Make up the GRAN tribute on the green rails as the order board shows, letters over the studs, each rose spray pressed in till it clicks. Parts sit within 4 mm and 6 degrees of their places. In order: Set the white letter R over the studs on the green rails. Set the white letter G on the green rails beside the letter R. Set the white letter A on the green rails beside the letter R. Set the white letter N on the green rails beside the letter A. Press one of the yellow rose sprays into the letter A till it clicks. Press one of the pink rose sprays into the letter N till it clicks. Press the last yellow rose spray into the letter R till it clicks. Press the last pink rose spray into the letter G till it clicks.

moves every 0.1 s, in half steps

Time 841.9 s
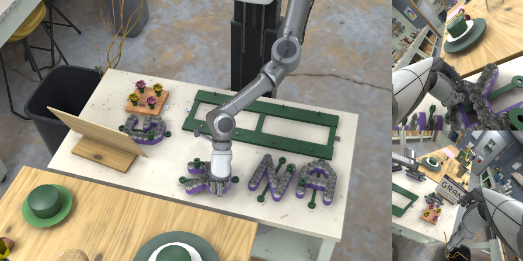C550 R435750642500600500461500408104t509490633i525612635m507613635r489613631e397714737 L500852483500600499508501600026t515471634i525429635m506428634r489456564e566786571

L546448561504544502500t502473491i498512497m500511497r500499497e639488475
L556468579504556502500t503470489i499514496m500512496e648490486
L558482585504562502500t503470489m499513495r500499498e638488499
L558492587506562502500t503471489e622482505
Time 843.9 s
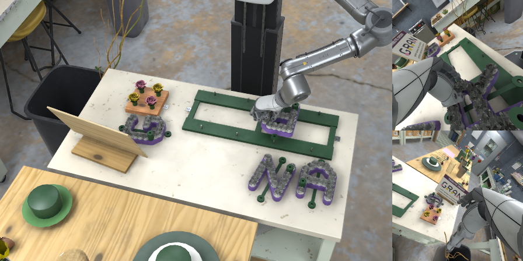C550 R436750641500600500461500408104t509490633i525612635m507613635r489613631e398714737 L547849553506600504595496470026t515470634i526429635m507428635r489453560e639765577

Lt503471489
L500496502t503471489
Lt503471490m500512496
Lt503471490
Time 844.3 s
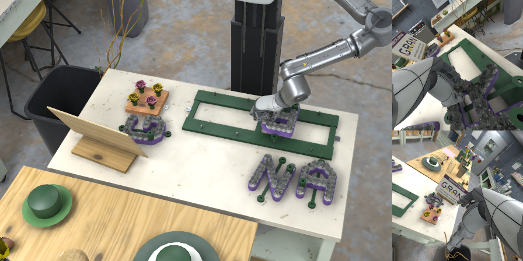C550 R436750642500600500461500408104t509490633i525612635m507613635r489613631e398714737 L547849553506600505595496469026t515470634i526429635m507428635r489453560e639765577

Lt503471489
L498498498t503471489
Lt503471489
Lt503471489
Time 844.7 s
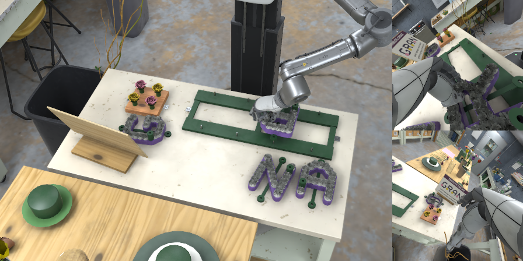C550 R436750642500600500461500408104t509490633i525612635m507613635r489613631e398714737 L546849553506600505595496469026t515470634i526429635m507428635r489453560e639765577

Lt503471489
Lt503471489
Lt503471489
L500500502498498500500t503471489
L500502502498496500500t503471489
L500502502498496500500t503471489
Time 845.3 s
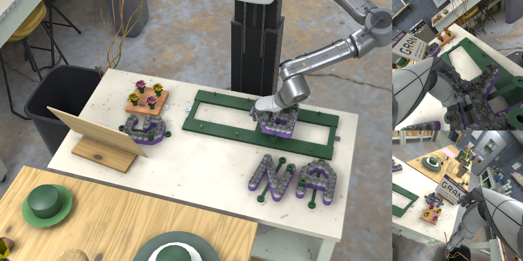C550 R436750642500600500461500408104t509490633i525612635m507613635r489613631e398714737 L546849553505600504596496471026t515470634i526429635m507428635r489453560e639765577

L500504502498496502500t503471489
L502506502t503471489
L502506502t503471489
L500510502t503471489
